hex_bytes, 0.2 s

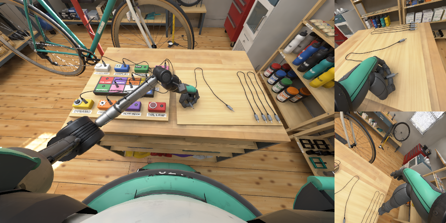R 327 41 434, 0 100 0, 5 0 100, 96, tips 15 -12 123, 21 106 124, 4 106 125, -13 107 122, -28 104 102. L 111 461 304, 19 93 -32, -85 -1 -52, 1, tips 17 -35 106, 19 -58 108, 7 -45 64, -10 -43 56, -22 -42 51. Base. Head 3 53. Camera 468, -1 86 51, 100 1 0

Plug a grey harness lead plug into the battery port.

80080080080080080000080080080080080080080080080080080080080080080082482081574B8139B3FFF80080080080080080080080080080B80D80F800800800800800800800800
